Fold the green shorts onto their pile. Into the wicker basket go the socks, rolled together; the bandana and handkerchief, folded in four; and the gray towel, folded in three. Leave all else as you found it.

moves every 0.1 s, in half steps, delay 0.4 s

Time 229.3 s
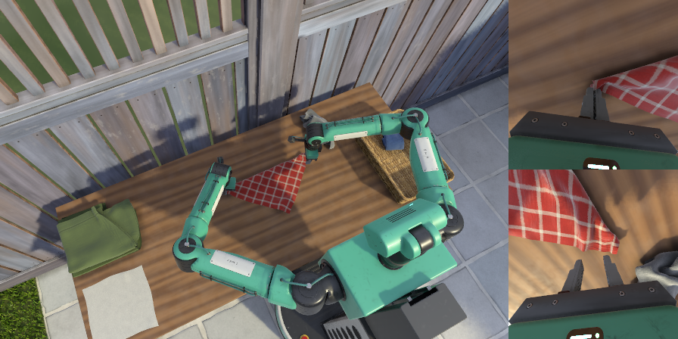C564 R559863435500600501497499600036e650786437 L466876400500600500600500494001e449795312

R477500417500516500500e452502494
R475498416498516499500
R474498418498516499500
R476500419500514500500
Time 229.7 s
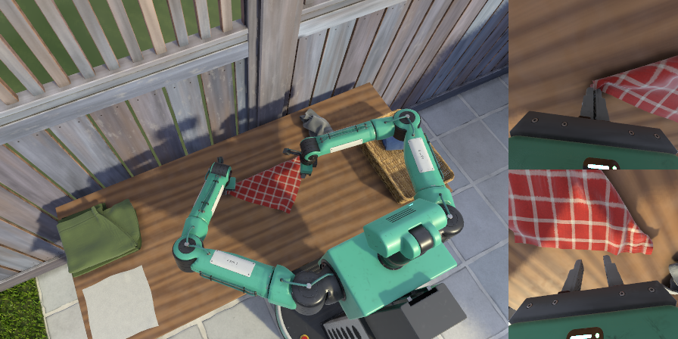C564 R553863417499600501509500600036e643788436 L466876400500600500600500494001e449795312

R476500419500516500500 L503498499
R478500419500516500500
R481500435500512500500
R488500453499508502500
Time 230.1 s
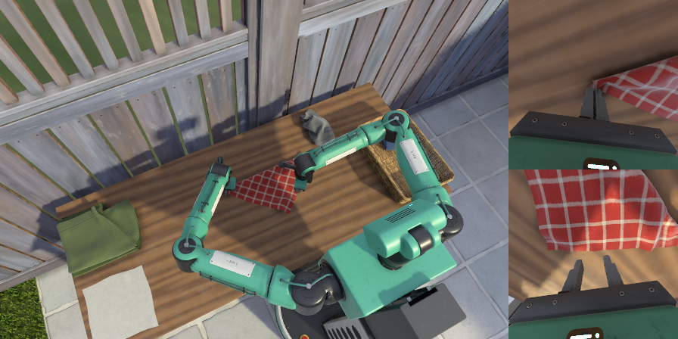C564 R547864400500600500520500598036e632788434 L466876400500600500600500494001e449795312

R494498477
R500498491
R503498499500500500500
hold
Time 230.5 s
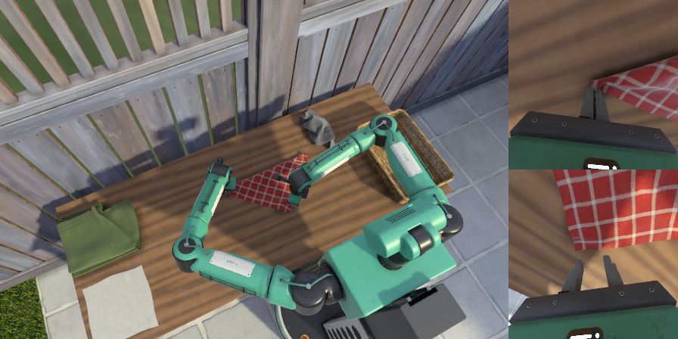C564 R543864386500600501530500596036e623790431 L466876400500600500600500494001e449795312

hold
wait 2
R502498501
hold
hold
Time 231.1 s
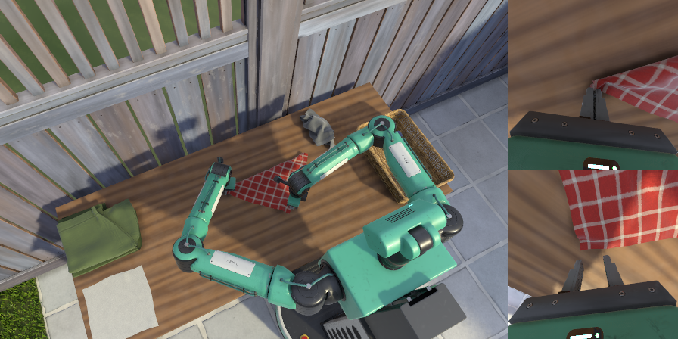C564 R542864385500600500530500595036e622791431 L466876400500600500600500494001e449795312

hold
R503504499500502500500
R502514496
R499528493500504500500e491512496
R497538492500508500500
R496544494498510499500
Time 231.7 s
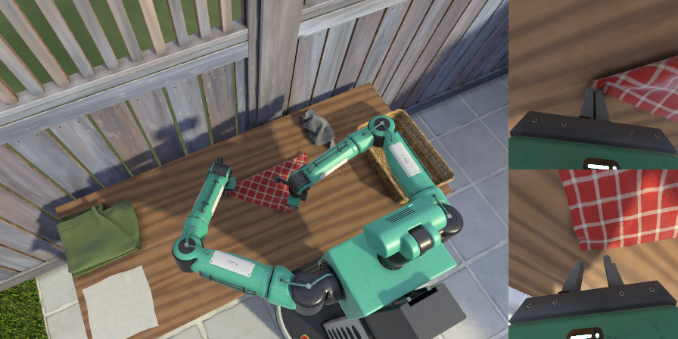C564 R542864385500600500530500595036e622791431 L466876400500600500600500494001e449795312

R496542494498508499500
R498532495500506500500
R500520496
R502510496
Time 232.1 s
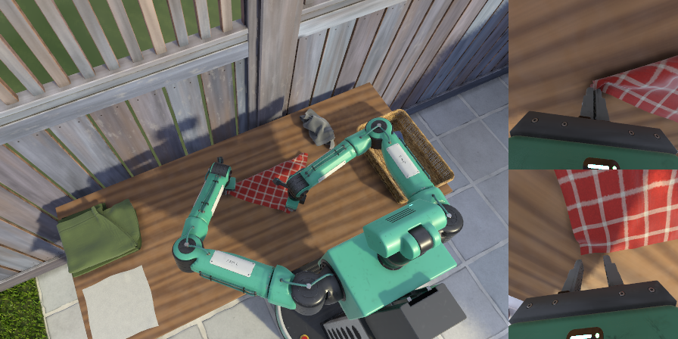C564 R541872384500600500535500594036e620795430 L466876400500600500600500494001e449795312

hold
hold
hold
hold
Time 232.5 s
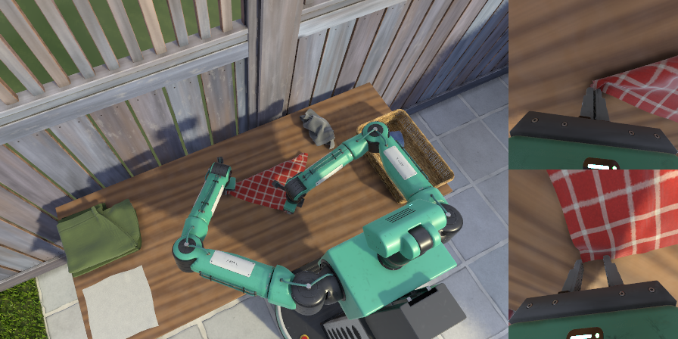C564 R541877383500600500538500593036e619798429 L466876400500600500600500494001e449795312

R503502499
R503504499
R503506499
R503504499
R503504499
R502504501
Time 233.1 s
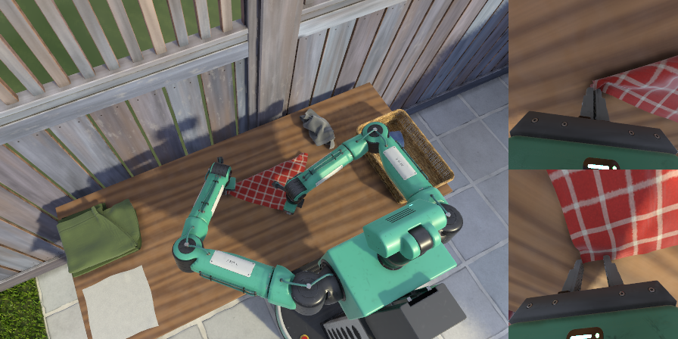C564 R541878383500600500538500593036e619799429 L466876400500600500600500494001e449795312

R501504498
R501504498
R503504499
R504506502500502500493
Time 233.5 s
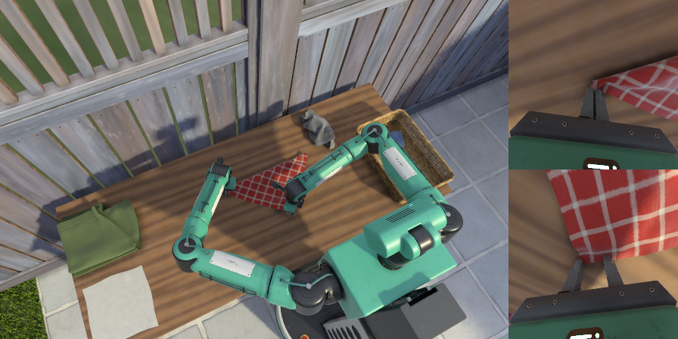C564 R541879383500600500538500593036e619800428 L466876400500600500600500494001e449795312

hold
R505504503500500500490
R504504504
R504504504498500499494
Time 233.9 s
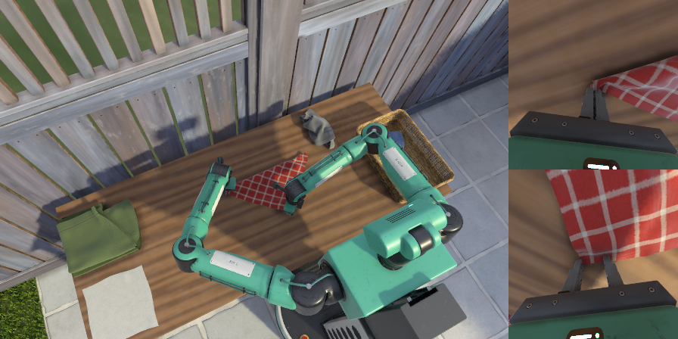C564 R541880383500600500538500593031e619800428 L466876400500600500600500494001e449795312

R506504505
R506504505500500500494
hold
R504504504500500500495
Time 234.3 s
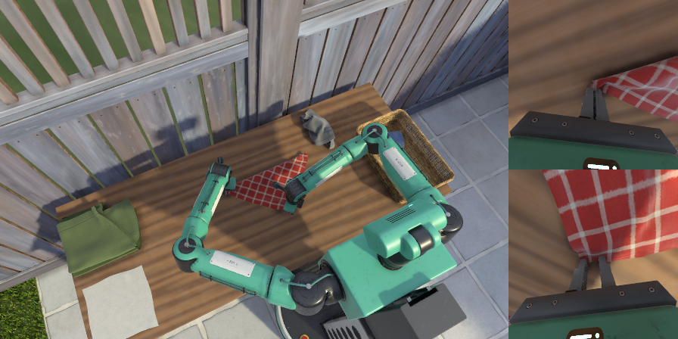C564 R541880384500600500538500593015e619800428 L466877400500600500600500494001e449795312

R506504505
hold
hold
hold
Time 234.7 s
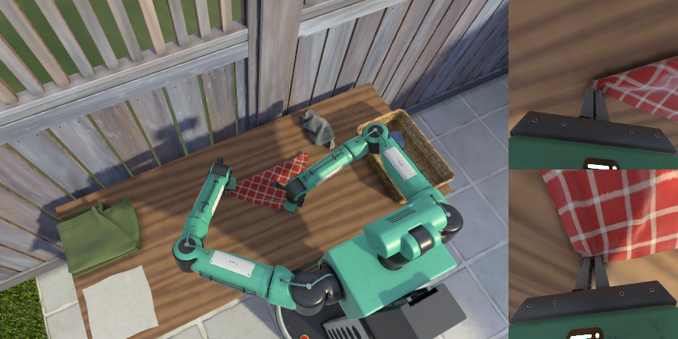C564 R541880385500600500538500593002e620800429 L466876400500600500600500494001e449795312

R504506502
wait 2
R506500501 L504494497
R508494497500500500500 L506486496500502500500
R512484495 L512476495
R515470492500498500500 L515468492499502502500
R518460491500496500500 L520458488499504502500
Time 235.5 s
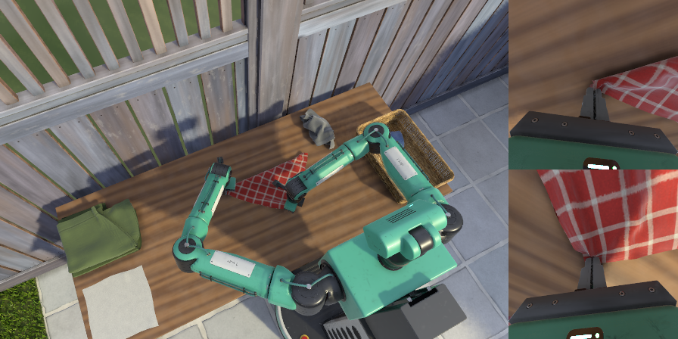C564 R541880386500600500538500593002e621800429 L466876400500600500600500494001e449795312

R521454488500496500500 L522450487498504499500e496478494
R524448488500496500500 L524446483498504499500e496476494
R524446488500496500500 L526444484500504500500e496478494
R524446488500496500500 L526444484500504500500e496480491
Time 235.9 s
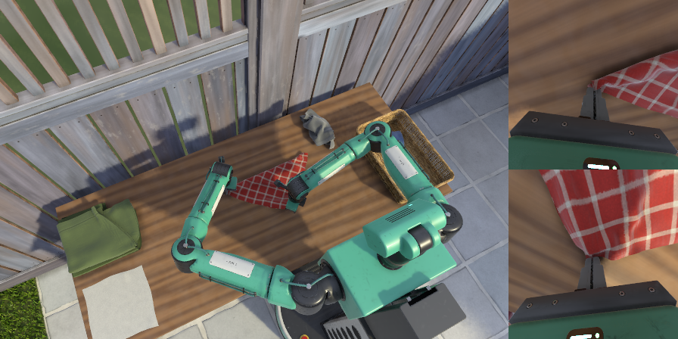C564 R544876385500600500537500593002e623797430 L468871399499600500600501493001e448792310

R524446488500496500500 L526442484500504500500e496478494
R524446488500496500500 L528442485500504500500e497476496
R525444486500496500500 L528442485500504500500
R527446487500496500500e513468505 L526442484498504499500
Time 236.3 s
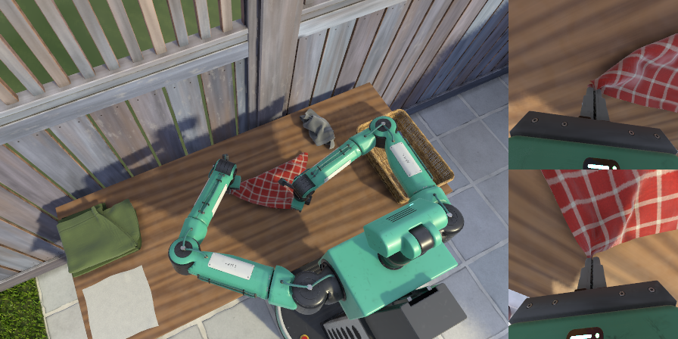C564 R548865382500600500534500594002e626790432 L473860396499600500599501490001e447787307

R524446488500494500500e512464504 L524442483498504499500
R522446487e512466504 L525442486500504500500e500488500
R522444488500496500500e506484501 L523444485500504500500e501486498
R520444488498496499500e509468500 L521442486500504500500
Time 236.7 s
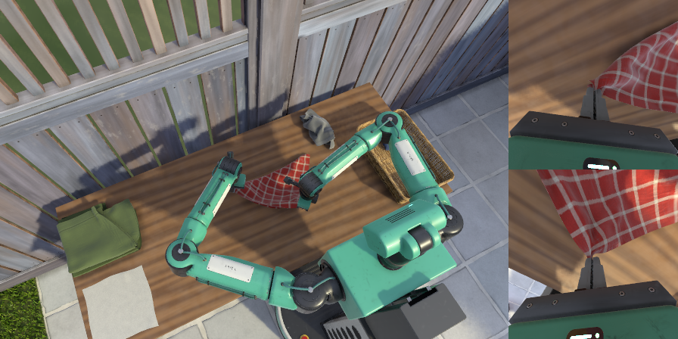C564 R552855380500600500532500595002e628786433 L478850393499600500599501487001e446783306

R517444488498496499500e505458498 L517438488500504500500
R511440488500496500500e504466500 L513438491
R508440488e503472499 L509436491500502500500
R503440490500496500500 L504438491500504500500
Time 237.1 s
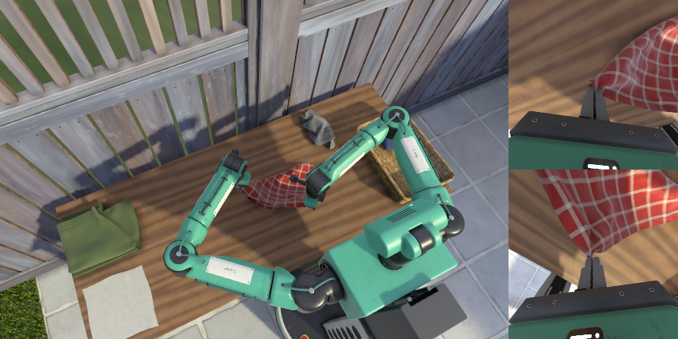C564 R557842377500600500528500596002e631777434 L483837389500600500599500484001e446778304

R501438489 L503438495
R499438488 L502436496500502500500
R500438491500498500500 L501436494497502501500
R500438491500496500500 L501434494499504502500
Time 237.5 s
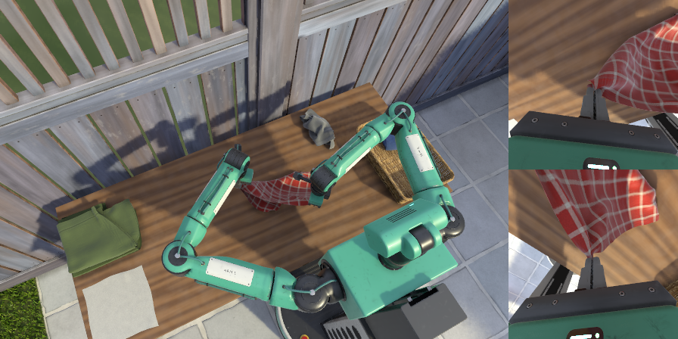C564 R559830375500600500526500597002e631769433 L485824387500600500598500482001e446773303

R501438489 L503436495500504500500
R501438489500498500500 L503436495
R501438489500496500500 L501438494500502500500e505472503
R500440491 L501438494
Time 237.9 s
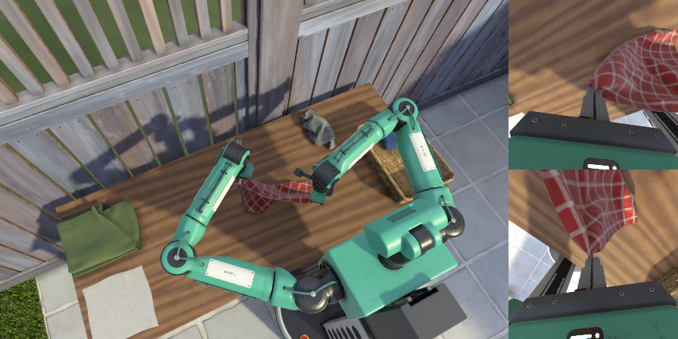C564 R558818373500600499524501597002e631764432 L485812386500600500598500481001e446769303

R500444491500498500500 L503442495500504500500
R502452492 L503450495
R501462494500498500500e500474491 L502460496e507474504
R502472496e499480493 L501472498e507470499
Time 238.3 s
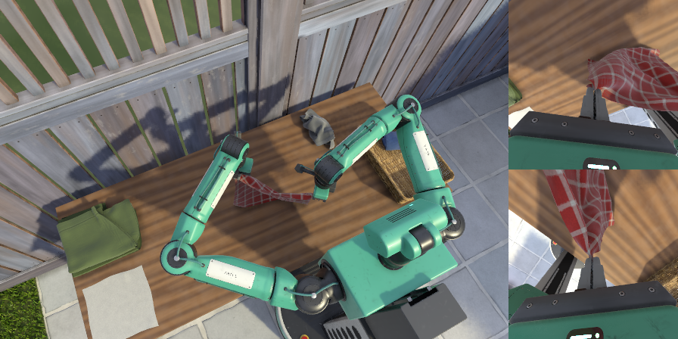C564 R558803370500600499521501598002e629755430 L484797385500600500598500478001e447763303

R502482496 L504480497e505476498
R504492497 Le504488502
L503496499
hold
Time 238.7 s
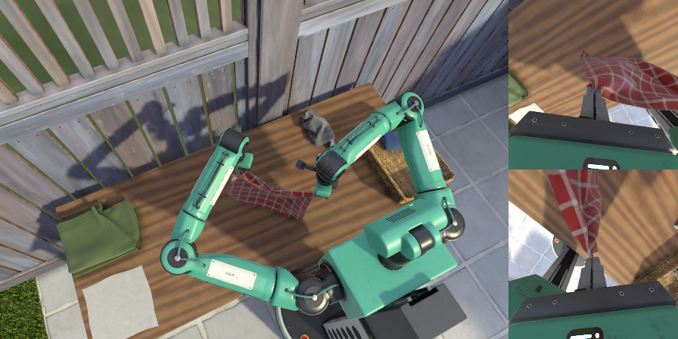C564 R557794369500600499520501598002e629750428 L484788385500600500597500477001e448757303

hold
R504498497
hold
R504498497
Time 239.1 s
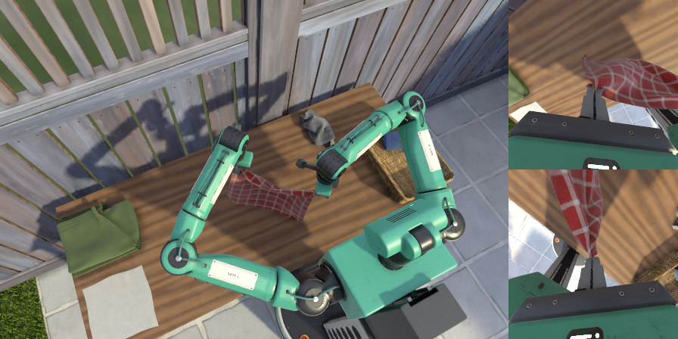C564 R557793369500600499520501598002e629749428 L484786385500600500597500477001e448756302

R504498497 L505498498
hold
hold
hold
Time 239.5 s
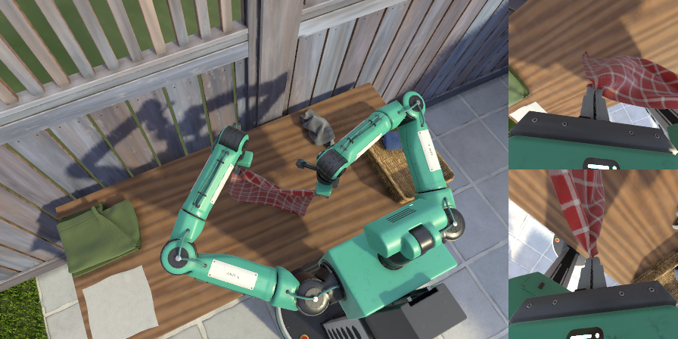C564 R557793369500600499520501598002e629749428 L484786384500600500597500477001e448756302

hold
hold
hold
hold
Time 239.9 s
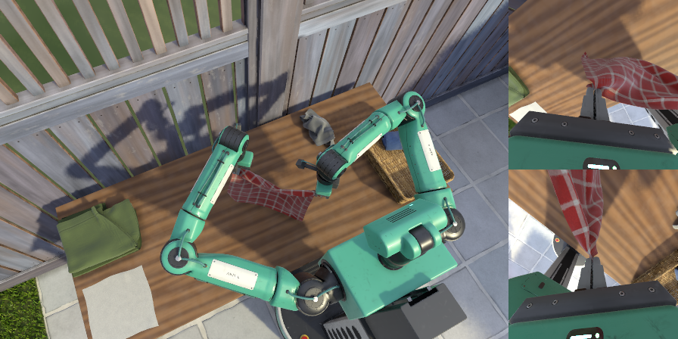C564 R557793368500600499520501598002e629749428 L484786384500600500597500477001e448756302

hold
hold
hold
hold
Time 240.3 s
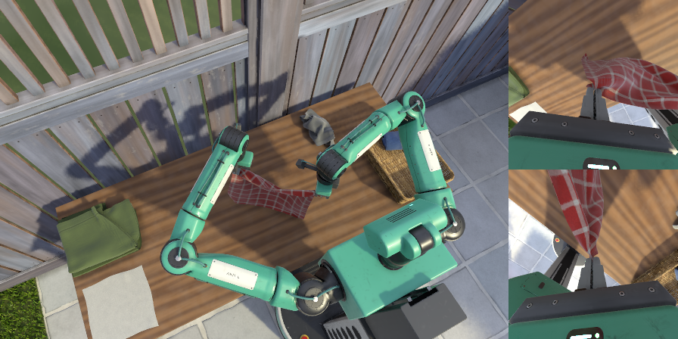C564 R557793368500600499520501598002e629749428 L484786384500600500597500477001e448756302

hold
R504502500 L504502502
R505508503 L504506506
R507516508502498501500 L505514512
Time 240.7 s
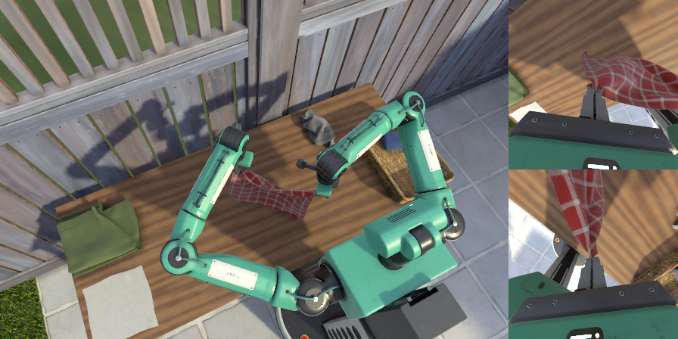C564 R557793368500600499520501598002e629749428 L484786384500600500597500477001e448756302

R508522511 L506520514
R508528515 L506528519
R509530518 L506532523502502501500
R510532521 L507534526
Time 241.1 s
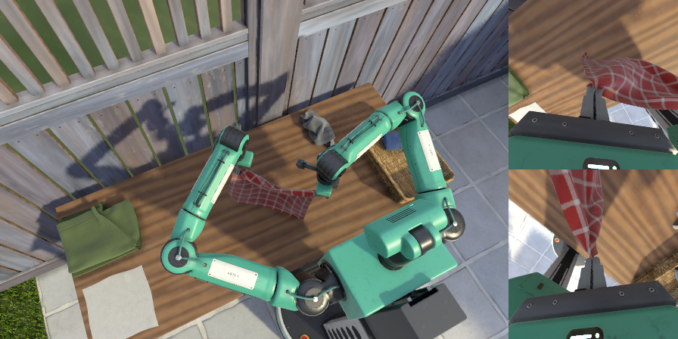C564 R558795369500600500520500598002e630750429 L485788386500600499597500477001e449756304

R510532521 L507532526
R511532523 L509532527
R511530528 L510528530
R512528530 L510528530
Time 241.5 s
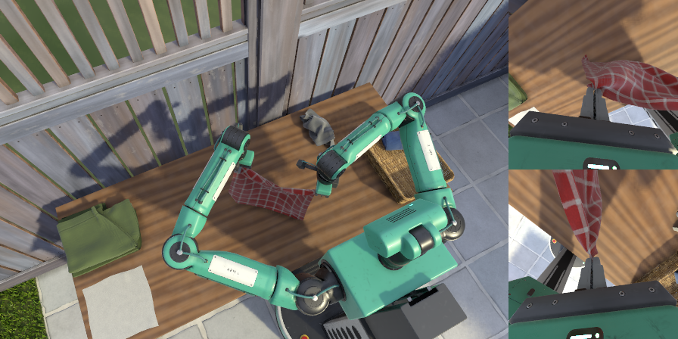C564 R559801373500600500520500598002e632755431 L485795391500600500597500476001e449759307

R512526530 L512528530
R511526532 L511526532e511506532
R511526532 L511526532e512504533
R511528532 L511526532
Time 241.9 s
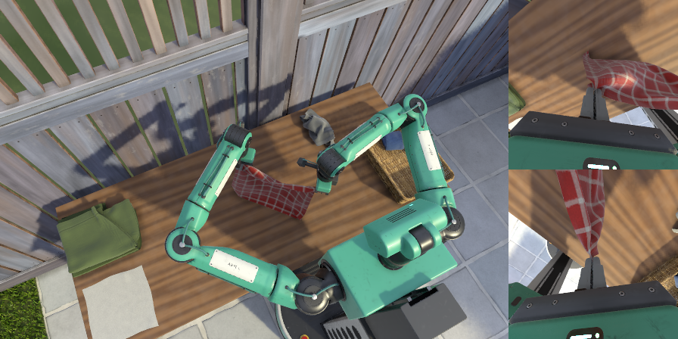C564 R560807378500600500520500598002e636759432 L486801396500600500597500476001e450761311

R511528532 L511526532
R509526531 L511524532
R509526531 L511526532
R510526530 L512528530
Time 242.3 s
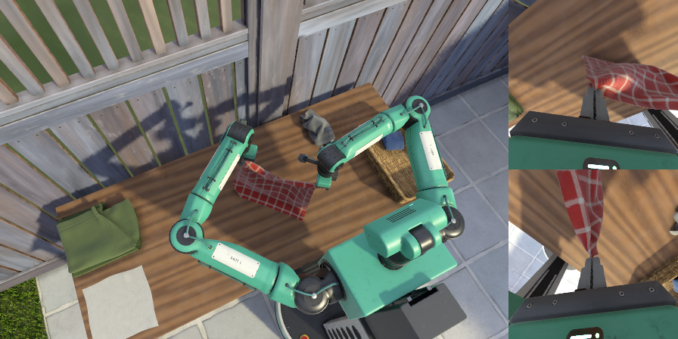C564 R563814386500600500520500598002e642765435 L488808404500600500597500476001e452763319

R512528530 L512526530
R512528530e523514503 L511528532
R511526532 L509528531
R509526531 L509526531
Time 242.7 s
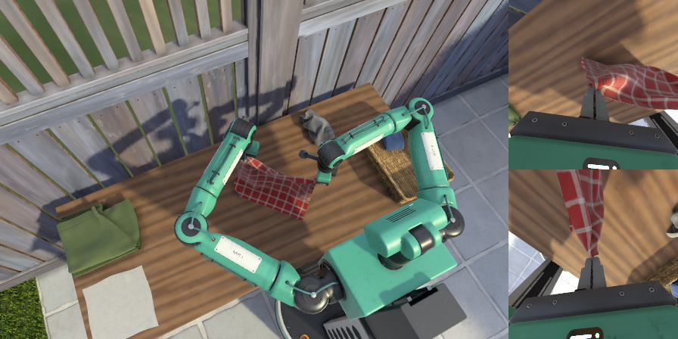C564 R564820394500600500520500598002e647769436 L490814411500600500597500476001e455765325

R509528531 L510526530
R509526531 L509526531
R509526531 L511526532
R509528531 L511526532
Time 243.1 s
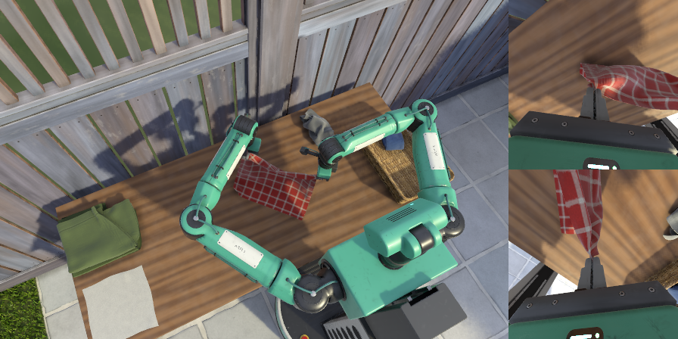C564 R566826401500600500520500598002e652773436 L492820418500600500597500476001e458768332

R509528531 L511526532
R509526531 L509526531e522512531
R510526530 L510528530e525510535
R510526530 L510526530
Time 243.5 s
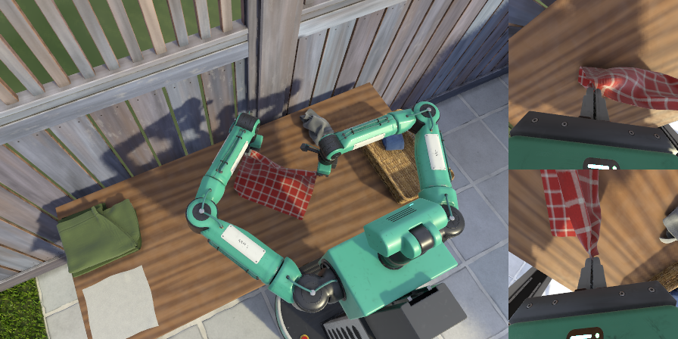C564 R568833408500600500519500598002e657777437 L494827425500600500597500476001e461771338

R509526531 L509526531
R509528531 L509526531
R509528531502500501500 L509526531
R509526531 L509528531
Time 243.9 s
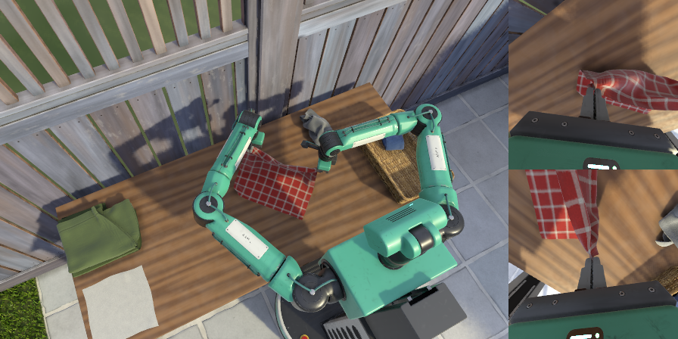C564 R569839415500600500520500598002e660780437 L495833433500600500597500476001e466773344

R507524530e512510499 L509526531
R507524526e507508499 L507522526
R507520521e503506499 L507518521
R504512513 L504512513
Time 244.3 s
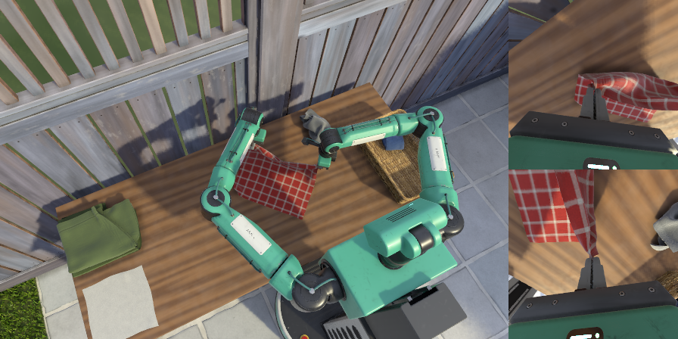C564 R571845422500600501519499598002e664783436 L497839440500600500597500476001e471777350

R502506510 L503506508
L501502503
hold
hold
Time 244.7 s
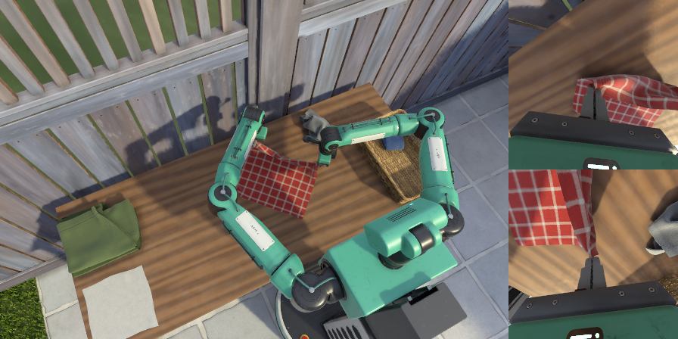C564 R572849427500600501519499598002e665784436 L498843445500600500597500476001e475780354

hold
R501498498
hold
R498498499 L497498496
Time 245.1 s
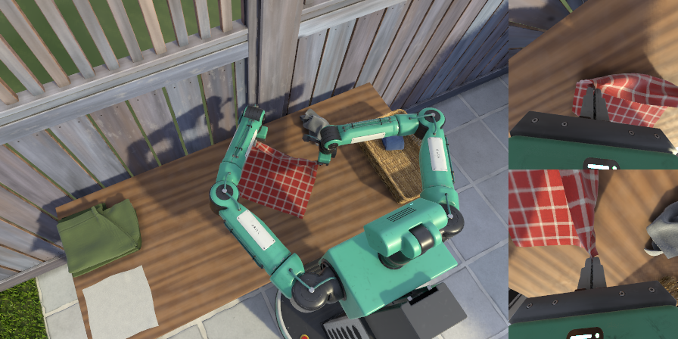C564 R572850428500600501519499598002e665785436 L498844446499600500597501476001e476780355

hold
hold
hold
hold
hold
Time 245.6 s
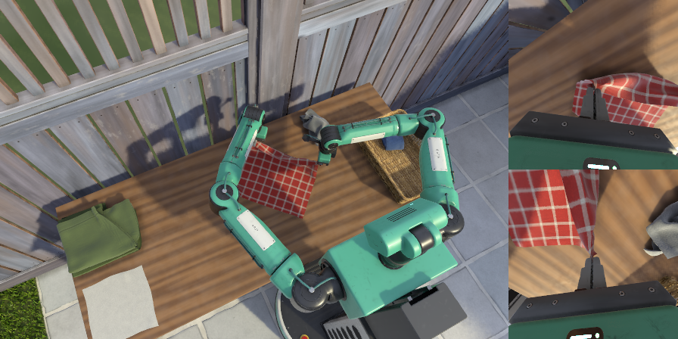C564 R572850428500600501519499598002e665785436 L498844446499600500597501476001e476780355

R499498493 L498496495
R497494487500502500500 L497492492500502500500
R494490481500504500500 L495488488500504500500
R491488473500506500500 L494484486500506500500
R490486466498508499500 L489482481500508500500
R488484461498510499500 L488480478498508499500
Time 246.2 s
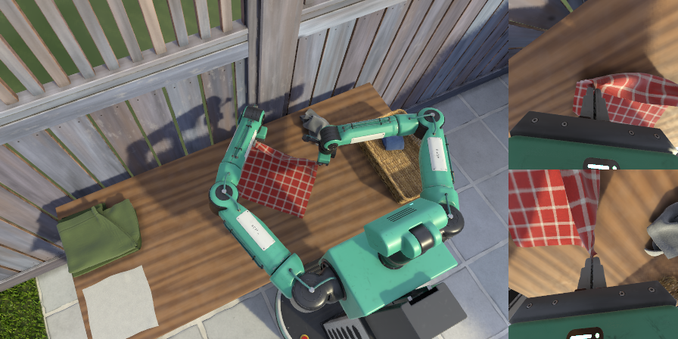C564 R572850427500600501520499598002e665785436 L498843445499600500597501476001e475780354

R487486460500508500500 L489484477498508499500
R488492462500506500500 L488492474500506500500
R490502466500504500500 L490504470500504500500
R490510466499504502500 L488512470501504498500
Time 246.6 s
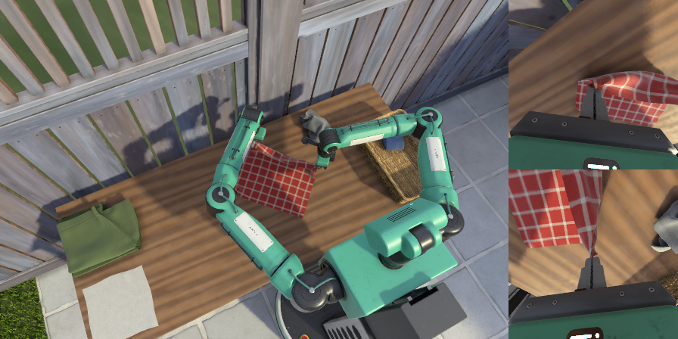C564 R570847421500600500526500597002e662784436 L496840442500600500596500471001e472778351

R491518469 L489520468e481504479
R490520470 L489524468500500500500e483504480
R490522470 L490526466e483512480
R493522470 L490528466
